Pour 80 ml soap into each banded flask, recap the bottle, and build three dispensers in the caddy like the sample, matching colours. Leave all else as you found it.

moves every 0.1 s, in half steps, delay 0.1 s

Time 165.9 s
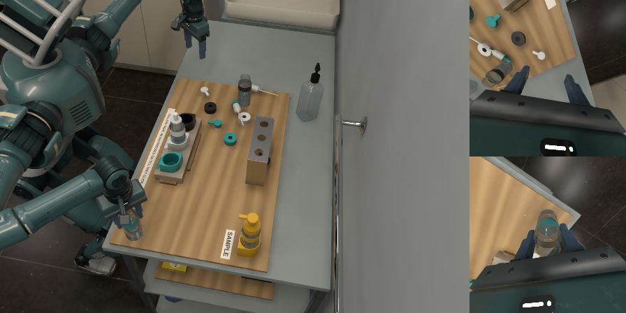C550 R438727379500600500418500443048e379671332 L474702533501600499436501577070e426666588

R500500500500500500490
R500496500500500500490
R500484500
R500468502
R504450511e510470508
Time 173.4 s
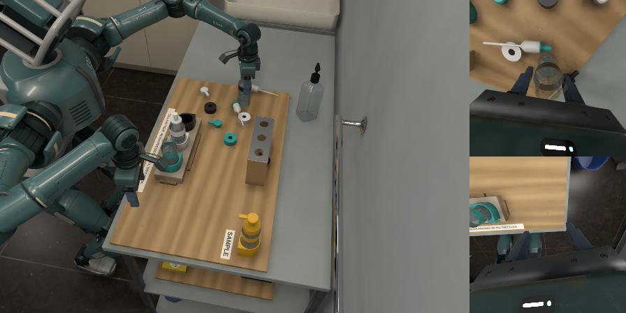C550 R447700384500600500500500400070e391660337 L518729519500600500491500600048e456669560

L500500500500500500460
L500500500500500500490
L500492500500500500490
L500476500500500500490
L495454495
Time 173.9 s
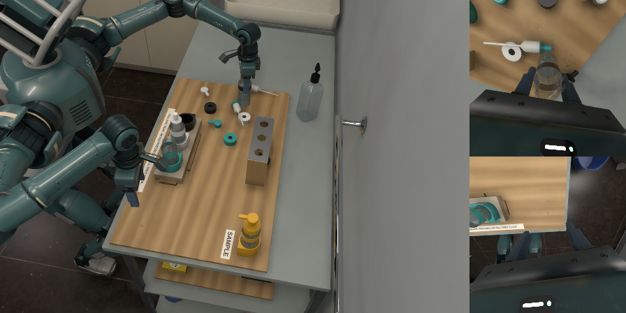C550 R447700385500600500500500400070e391660337 L518727519500600500491500600048e456668560

L481438485
L465432474e488464502
L449434462e485462505
L437442454
L431452451502500502500
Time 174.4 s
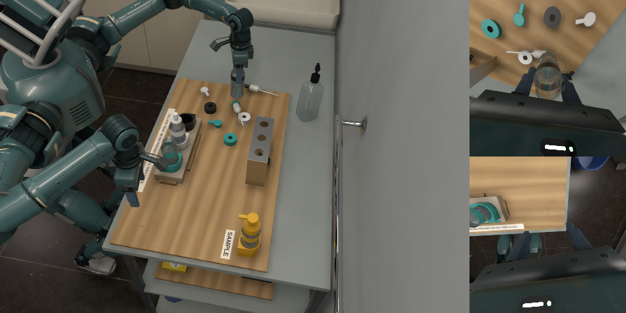C550 R447700384500600500500500400070e391660337 L508710511501600500491500600048e452660561

L428464448
L425478444
L423490444
L421498443e495480493
L421508441
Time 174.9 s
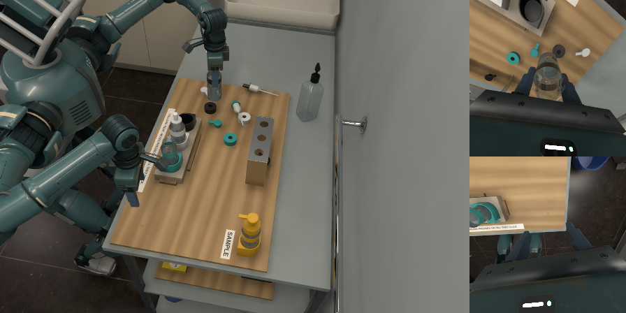C550 R447700385500600500500500400070e391660337 L488705496500600501491499600048e451655560

L421516441
L428520448
L437522452
L451520462
L467514475
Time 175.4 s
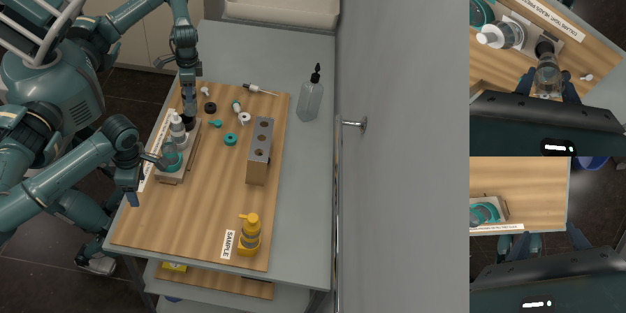C550 R447700384500600500500500400070e391661337 L469710482500600500491500600048e453653555

L483506487
hold
hold
L500500502
hold
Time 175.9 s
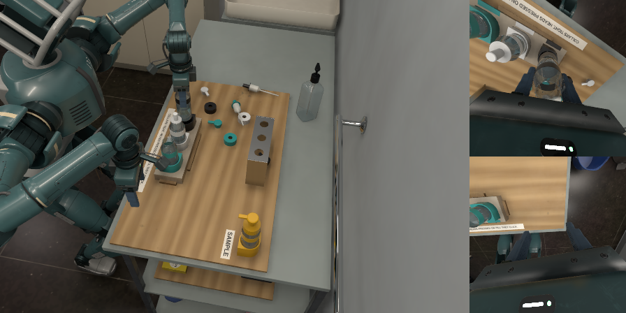C550 R447700385500600500500500400070e391661337 L467711481500600500491500600048e453653554

L502502500
L504504499500500498500
L504510499
L502518500500500498500
L500526500
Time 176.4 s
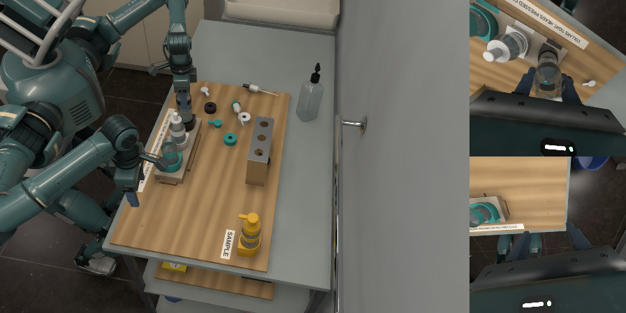C550 R447700384500600500500500400070e391661337 L468713481501600500491500600048e454654554

L500532502e502504500
L502536500e504508499
L500538500
L500534500
L500522500
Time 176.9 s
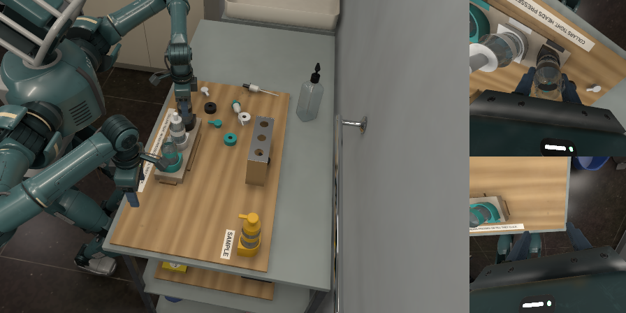C550 R447700384500600500500500400070e391661337 L468723481501600500491500600048e455657554

L500512500
hold
hold
L500500500500500500516
L500498500
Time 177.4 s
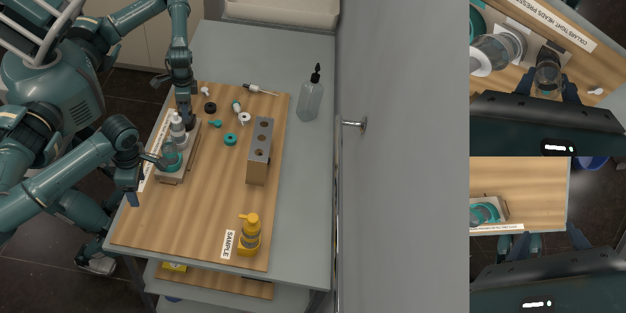C550 R447700384500600500500500400070e391661337 L468724481501600500491500600049e456658554

L500482500
L500462500
L498438502
L501426504500498500466e483468505
L511434514492486499500
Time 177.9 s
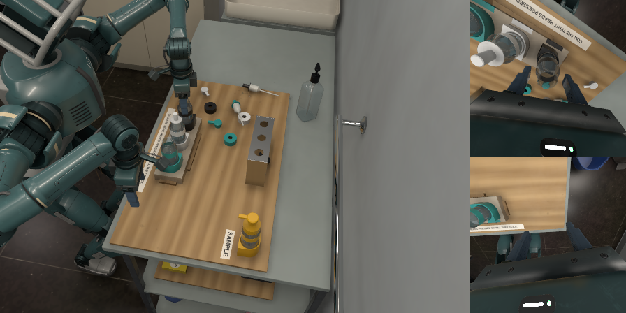C550 R447700384500600500500500400070e391661337 L468712481501600500491501600059e453653555

L523454526484472501500
R500500502 L538478542476458502500
L549492550472448503500
L552500556470442505500
L553500558469442507500
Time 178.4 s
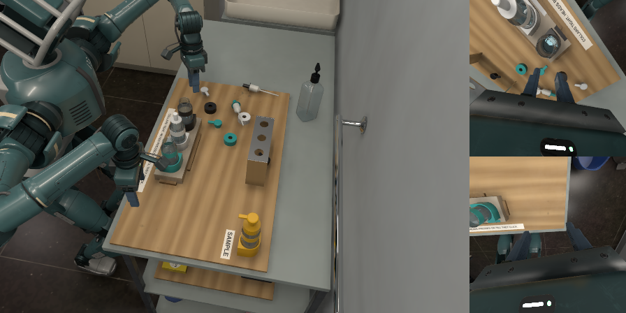C550 R447700385500600500500500400070e391661337 L478706492503598478452521585030e444659571

L553498558467444510500e455536559
L552500556466446512500e456534550
L552506554466448516500
L550518552467450520500
L547534549467452522500
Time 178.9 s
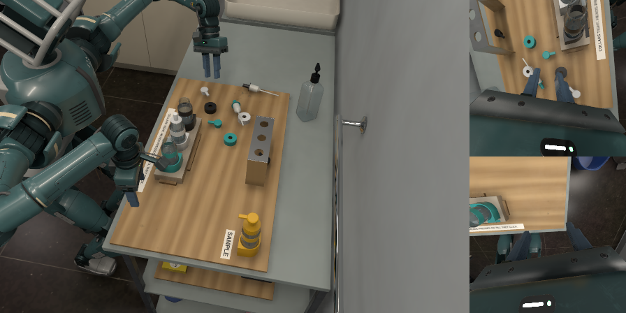C550 R447700385500600500500500400070e391661337 L492707508508587452415531542030e433669584

L545550547468454524500
L542566543468458526500
L540578542466460526500
L540584542466462526500
L539580540468462526500
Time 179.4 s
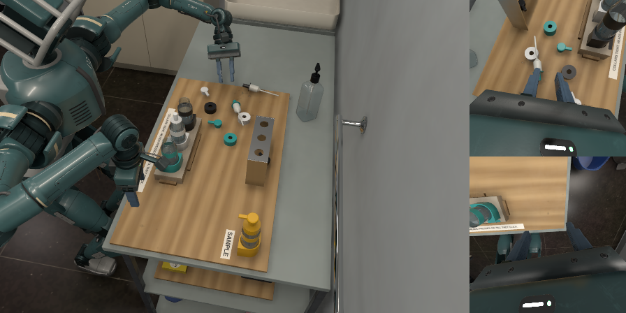C550 R447700385500600500500500400070e391661337 L503726520512571431401514497030e429680589

L532564533476470523500
L522546522482478515500e505510495
L512522510491488508500
L505506503
hold
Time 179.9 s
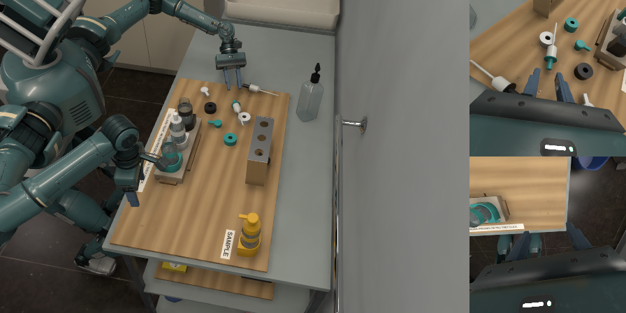C550 R447700385500600500500500400070e391661338 L508736525517563424402500478030e430683588

hold
L500506490
L500516480498500498500
L500528465
L503536459
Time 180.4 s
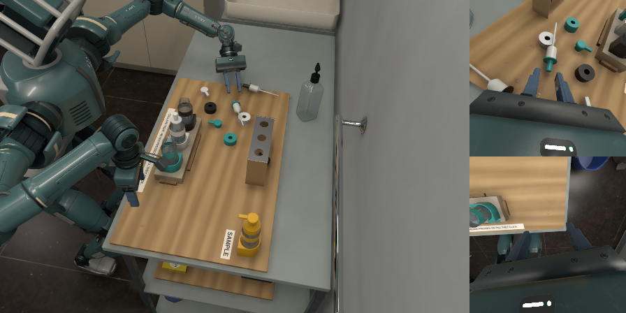C550 R447700385500600500500500400070e391661338 L508740521517562423402500478030e432684587

L504532463
L505524471498500500500
L504516479
L504510487500500500470
L501504496
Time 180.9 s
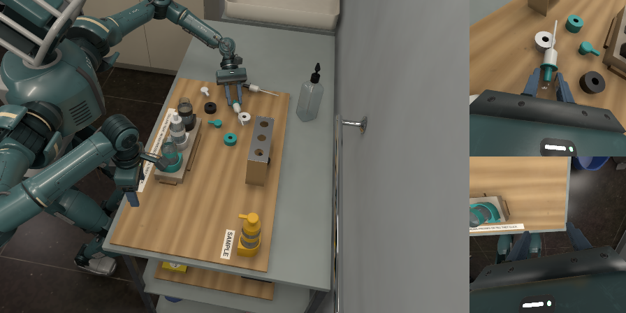C550 R447700385500600500500500400070e391661338 L510746514517561423402500479029e436686584

hold
hold
hold
hold
L500498500
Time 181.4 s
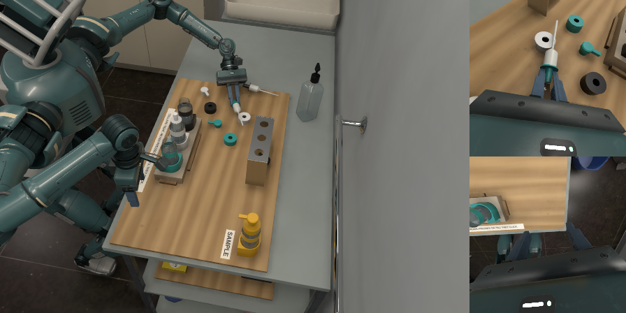C550 R447700385500600500500500400070e391661338 L509746514517562423402500479012e436686584

L500484500
L500464498
L494440491501496508500
L487422482503494518500
L476410470505492530500
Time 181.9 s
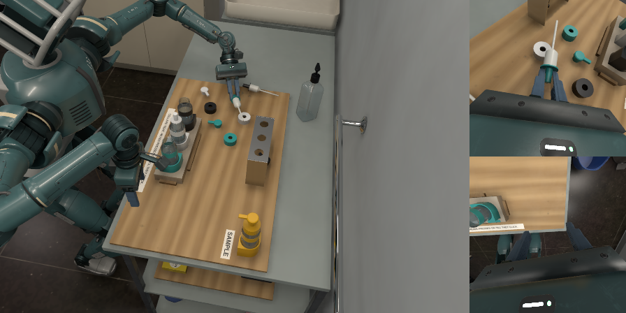C550 R447700385500600500500500400070e391661338 L508734512515563424403494476012e435682585

L470404458507488537500e510450488
L468402455507486541500e517446481
L468402455508486543500e518446476
L468404455508486543500e519448472
L468402455509484541500e519446468
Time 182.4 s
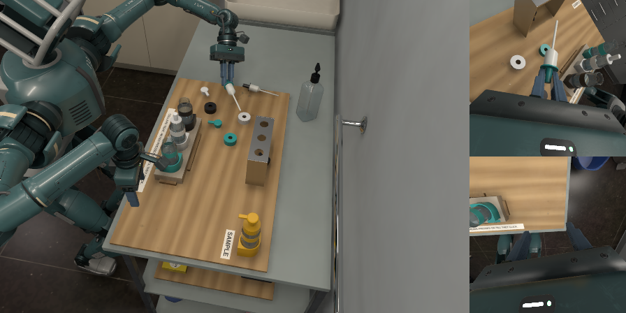C550 R447700385500600500500500400070e391660337 L500708500499571429415462463012e439668580

L468400455511484541500e520444462
L468402455513484540500e519440456
L465412451515482542500e520440450
L462422446518480544500e519442444
L457442439522478545500e518446438
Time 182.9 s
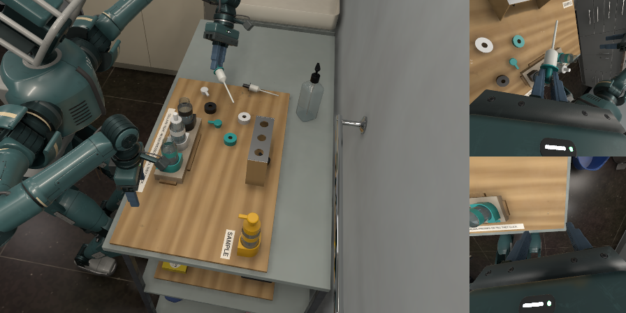C550 R447700385500600500500500400070e391660338 L491683487482576438443440444012e444652567

L453460431524476546500e519450434
L448478422529474550500e519454426
L443492417533472551500
L440500411537472548500
L440500411541470548500
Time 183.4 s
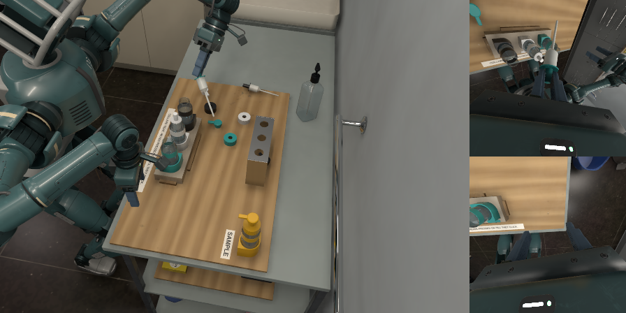C550 R447700385500600500500500400070e391660338 L477677466460578453488444418012e449640546

L440500411542470545500
L442500413544472543500e506478393
L442500415546472543500
L445498416545474539500
L456498437535480528500
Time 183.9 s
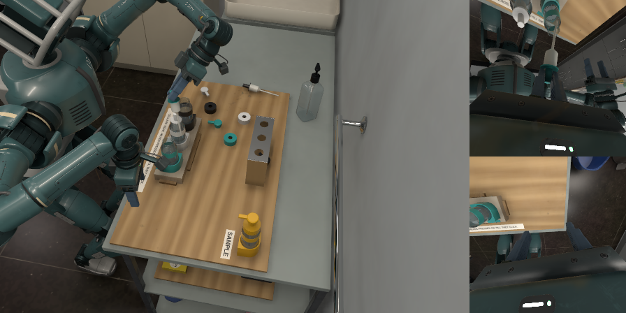C550 R447700385500600500500500400070e391660338 L461677442439574472527486405012e451636518

L470498458524486520500
L486498480512492510500
hold
hold
hold
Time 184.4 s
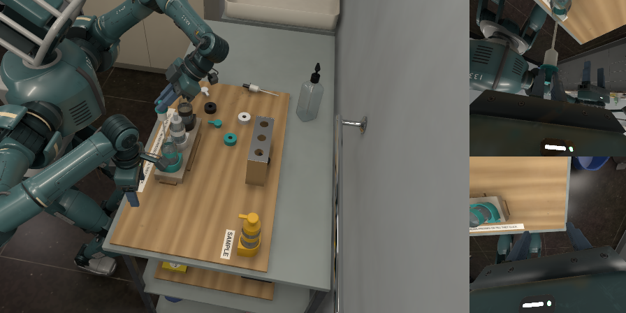C550 R447700385500600500500500400070e391660338 L458677436434571476534499406012e450637510

hold
L504512499502500498500
L506528497503500495500
L506552497
L504574499e511514502
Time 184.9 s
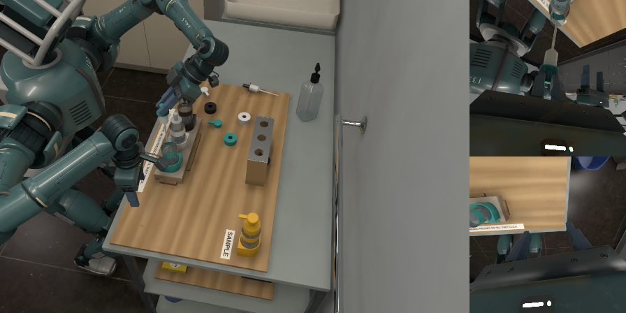C550 R447700385500600500500500400070e391660337 L458683436435573477534500406012e452638510

L502582500
L500580500
L500568500
L502554500
L502544500
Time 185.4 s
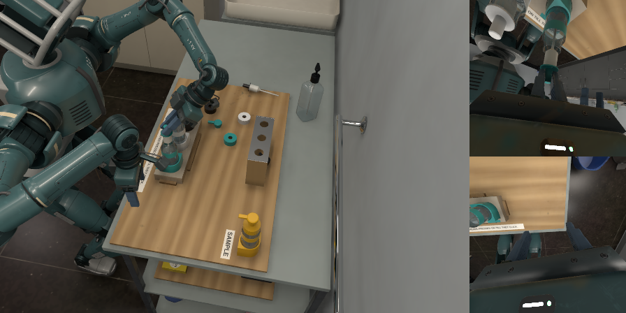C550 R447700385500600500500500400070e391660337 L458702436435573477533500406012e456644510

L500540500
L500530500
L500518500
L500508500
hold
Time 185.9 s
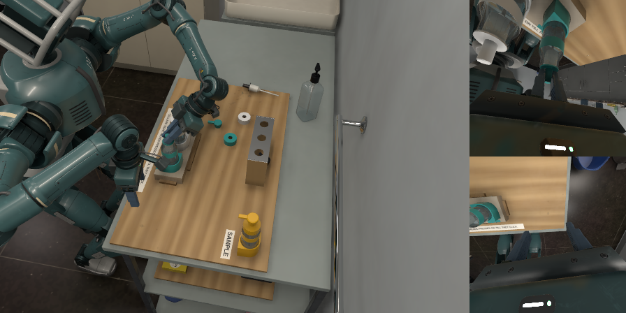C550 R447700385500600500500500400070e391660337 L458709436435573477533500406012e457647510

hold
hold
R504500513505488503496 L500500500500500500517
R509500531511476506500 L502498500
R517500548516460511500 L507484503
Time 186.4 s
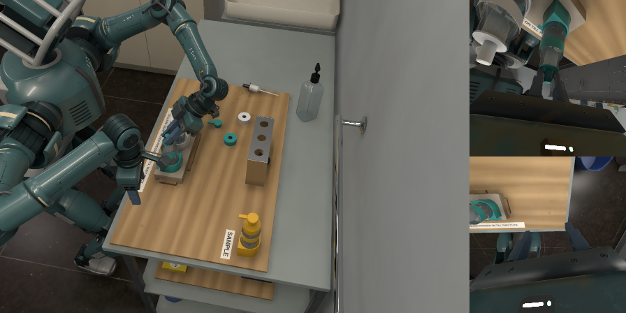C550 R448700388497600504509504400066e393660338 L459709436435573477533500406027e457647510

R519498560521448515500 L513466506500500500534
R520498568525442516500e558490528 L527460518501500496500e498494513
R520498568527442514500 L542468533503500491500e501498520
R520498568526444512500 L560498552505500483500e503500528
R520498566530444511500 L571530569508500476500e509508539
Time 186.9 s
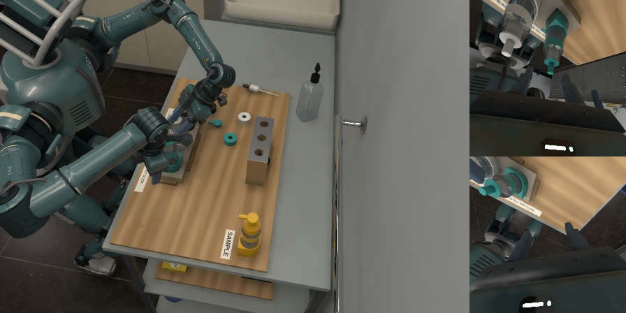C550 R453699405478596520555529421066e409658346 L468702443441578479533500406061e457646514

R522498567532444511500 L575546578512500474500e510512545
R522496567534446508500 L577548578511500472500e512518547
R520496566538448506500 L576546576509500472500
R520496566541450503500 L577546578509498472500e506516544
R520496566543452503500 L577546578509498472500e505518542
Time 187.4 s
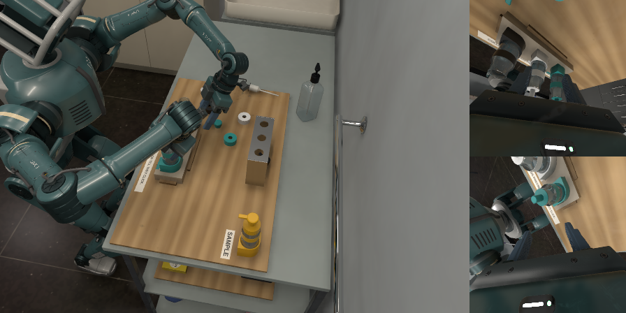C550 R459698423458584534580552471066e425664357 L488715464462592486534500406061e460650526

R520496566543452501500 L577544578509500472500e507524541
R522496565544456498500 L577544578511500472500e507526539
R522494565546458498500 L577544578511500472500e504522536
R522494567550458497500 L577544578509500472500e504526536
R522496565552460497500 L576542576509500472500e502526534
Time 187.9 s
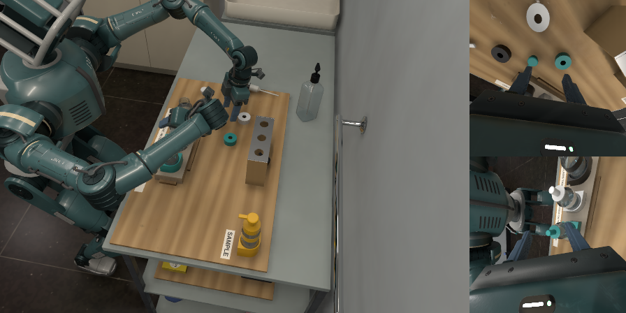C550 R465697441441567546581552529066e438674372 L509727486487599495534500406061e461657537

R519504560552464495500 L562534562508498476500
R515514552550466495500 L544524543507498483500
R512534543550468493500 L522512523
R507554529548472494500
R502576514546478494500
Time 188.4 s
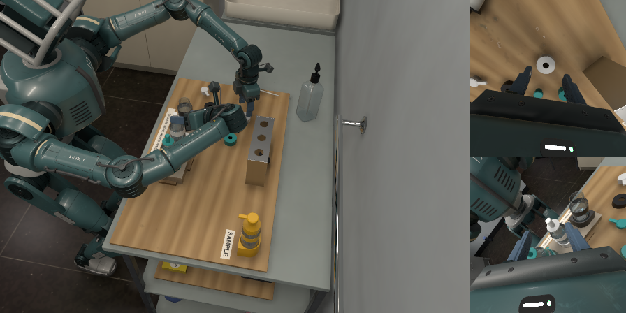C550 R469703454428546552566524571066e445688386 L519733496500600500534500406061e461660540

R499588506542482495500
R498578502533486494500
R498556500524490496500 L500500500
R500528498512494498500
hold
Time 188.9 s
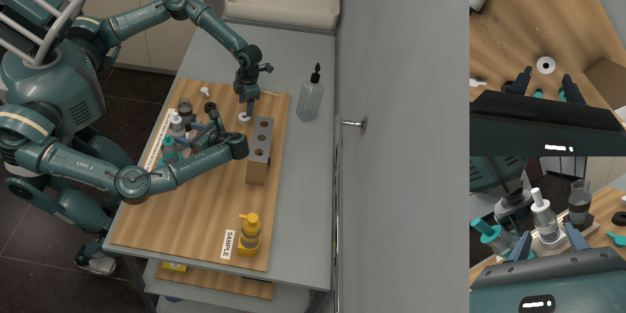C550 R468720454423534554558500582066e444701390 L519732496500600500534500406061e461660540

R500500500
hold
L500502500
L500512502
L498524502e503518508
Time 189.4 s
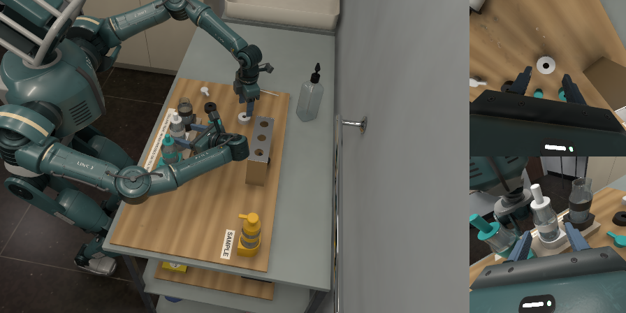C550 R468720454423534554558500582066e444701390 L519733496500600500534500406061e462660540

L499540504e506532513
L499552506
L501548504
L500538500
L500524500
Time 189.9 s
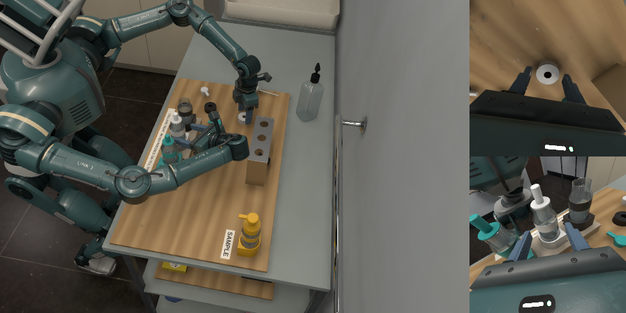C550 R468720454423534554558500582066e444701390 L518745497500600500534500406061e463667542

L500516500
hold
L500502500
L500500500500502498460
L500500500500500498460
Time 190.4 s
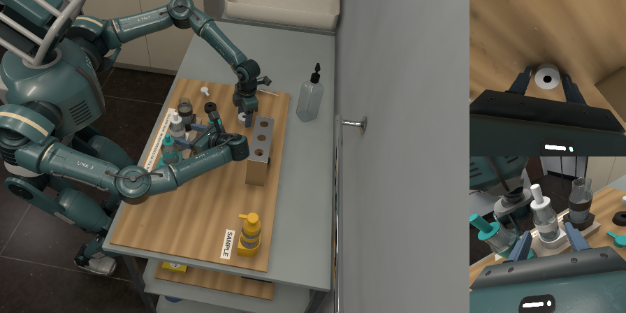C550 R468720454423534554558500582066e444701390 L518747497500600500534500406056e464668542

L500500500500500500460
L500500500500500500460
L500500500500500500490
L500500500500500500490
L500496500500500500490
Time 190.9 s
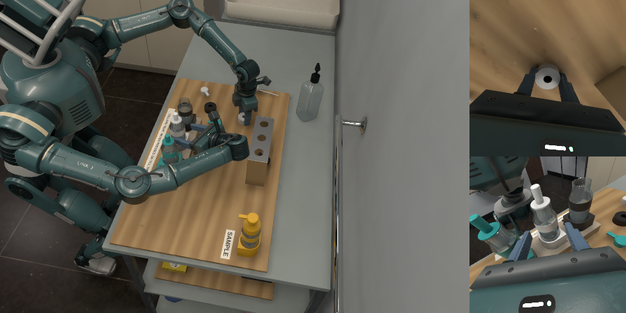C550 R468720454423534554558500582066e444701390 L518747497500600500534500406043e463668542

L500484500
L500466500
L491440495
L482420489
L472406481
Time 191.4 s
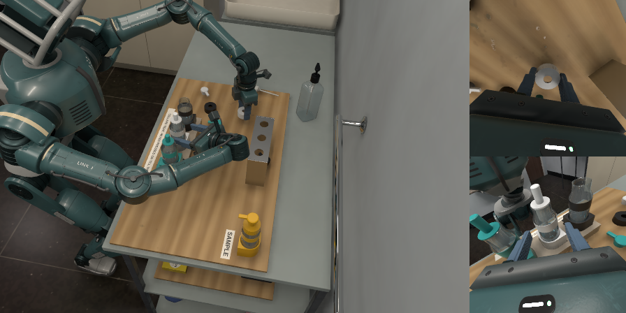C550 R468720454423534554558500582066e444701390 L517735496501600500534500406043e461662543

L463402476
L459400475500500502500
L459400475e477448494
L459404473e476448490
L454410469
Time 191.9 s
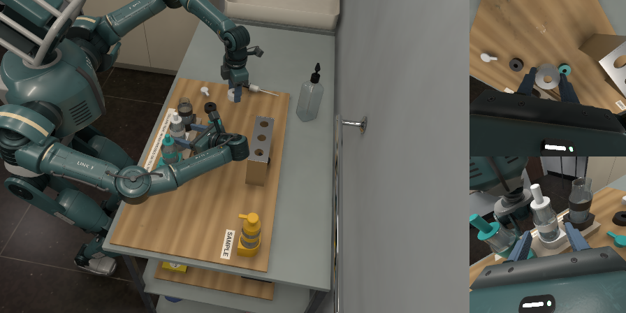C550 R468720454423534554558500582066e444701390 L507708489500600500534500406043e455648543

L445430463
L434448457
L422470449
L415490442
L412506440
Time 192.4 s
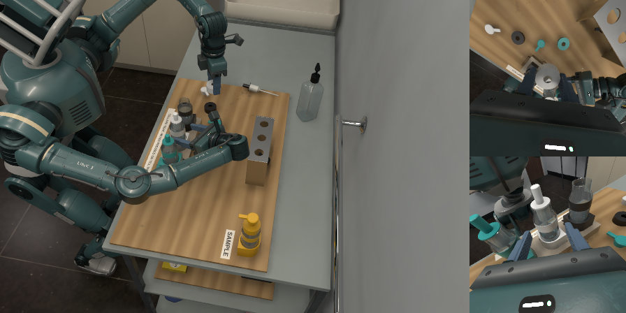C550 R468720454423534554558500582066e444701390 L488696476500600500534500406043e450639541

L412514440
L412522440
L417528443e493480461
L436522456500500500500
L458516471
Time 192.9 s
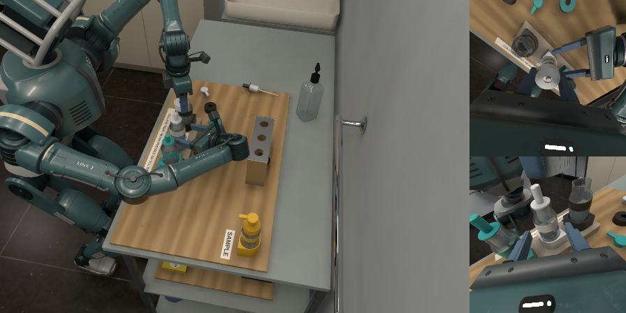C550 R468720454423534554558500582066e444701390 L466701461501600500534500406043e448634533

L479508485
hold
hold
hold
hold
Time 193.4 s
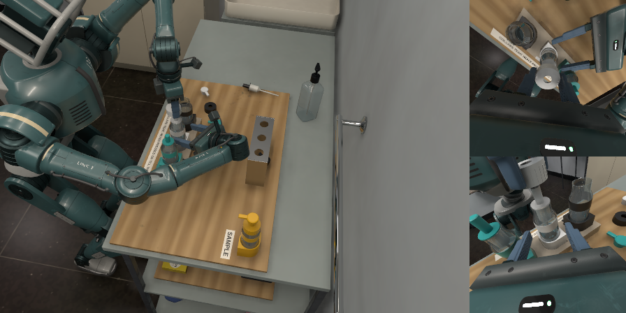C550 R468720454423534554558500582066e444701390 L463702459500600500534499406043e448634531

R493502505 L502508500
R484506511 L504518499502500500500
R474512517 L504524499
R467514522 L504526499
R471512519502500500500e493508483 L502526500
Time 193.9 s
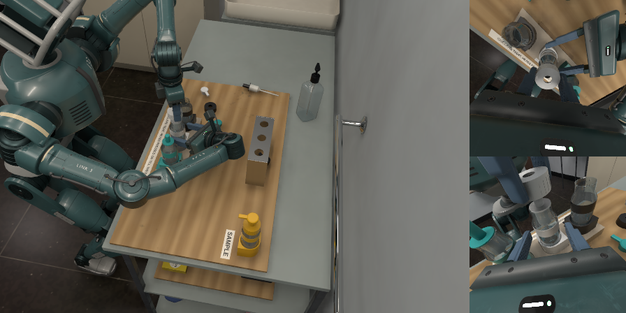C550 R463722458423534554558500582066e443704387 L464706459500600501534500406043e450635530

R480508512 L502522500
R489504506 L502520500
L502522500
L500520500
R502500500500500500460 L500516500
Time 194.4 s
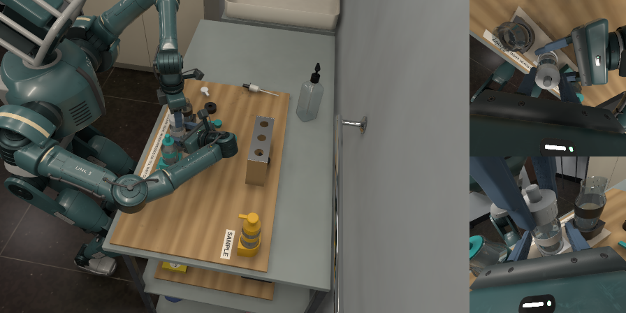C550 R460724460423534554558499582066e442704385 L464712459500600500534500406043e451637529

R500500500500500500460
R500500500500500500460
R502500500500500500460
R500500498500500500460
R500500498500500500490
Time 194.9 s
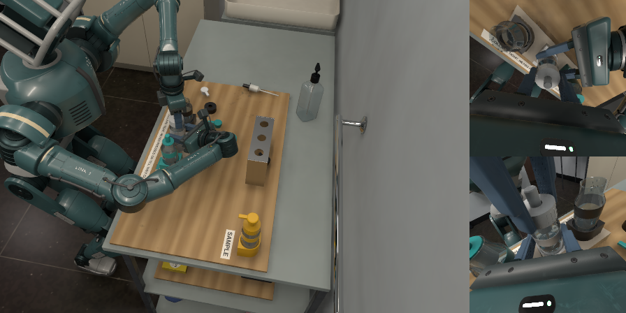C550 R460723460423534555558499582047e442704385 L464713459500600500534500406043e451637529

R500500498500500500490 L500508500502506500500
R500500498500500500490 L500508500502528500500
L500508502502554500500
L500508502500580502500
L500508502500598500500
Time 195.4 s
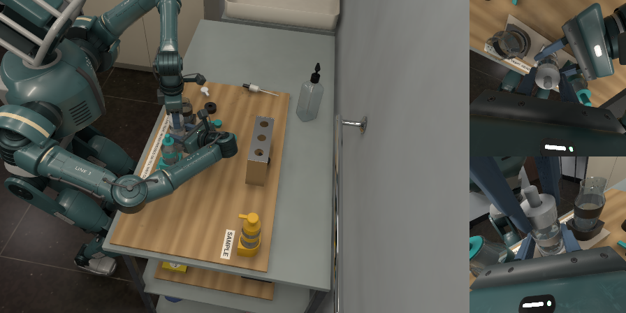C550 R460723460424534555558499581047e442705385 L464713458500600500499500400043e454641531

L500506502502608500500e517526505
L500506502502610500500
L500506502502608500500
L500506502500608500500
L502506502500608500500e513526504
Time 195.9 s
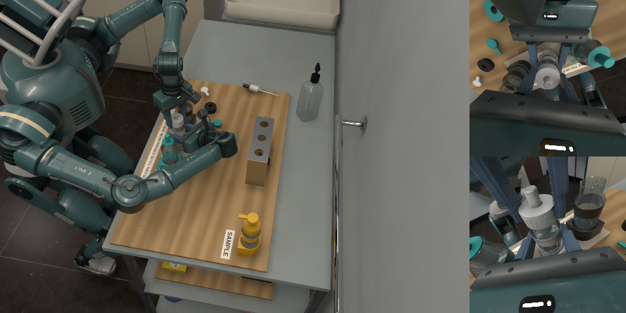C550 R460724460424534555558499581047e442704385 L464713458500600499415500447043e458649532

L502506502500610500500
L500506502500608500500
L500504502500608500500
L500504502500608500500e509520503
L502504502500608500500
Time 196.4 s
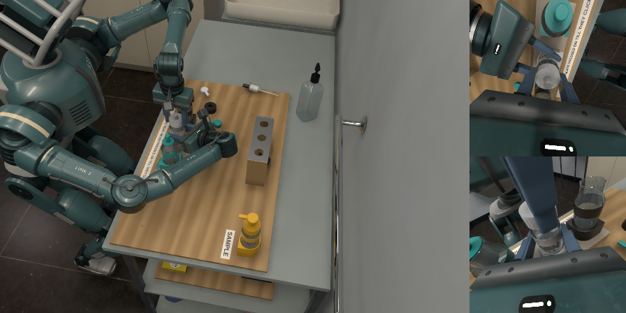C550 R460724460424534555558500581047e442704385 L464713458500600500409500542043e461655533

L502504502500610500500
L502504502500610500500
L502504502498608500500e507520505
L502504502498608500500
L502504502498608500500
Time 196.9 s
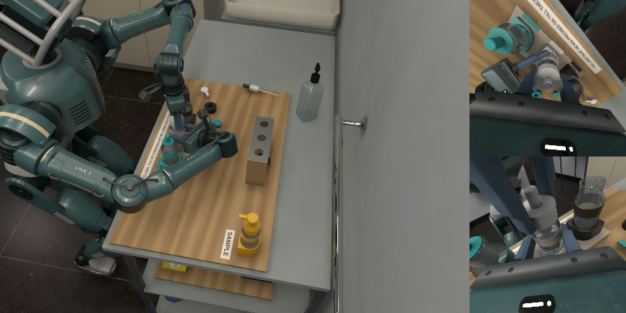C550 R460724460424534555558500581047e442704385 L464713458500600500488500599043e463660533

L502504502500608500500
L502502502500608500500
L502502502500610502500e504516501
L502502502500608502500
L500502502500606502500
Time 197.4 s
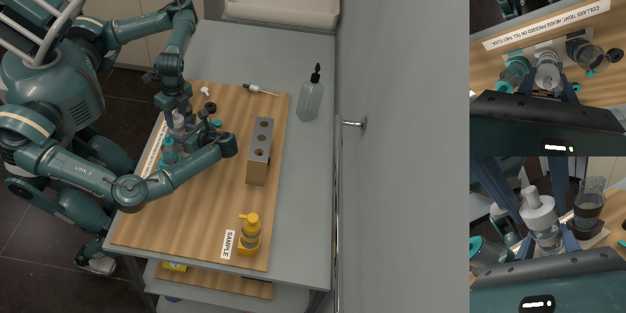C550 R461723460424534555558500581047e442704385 L464713458500600500576500565043e465665532

L500502502500592502500
L500502502500570502500
L500502502500540502500
hold
hold
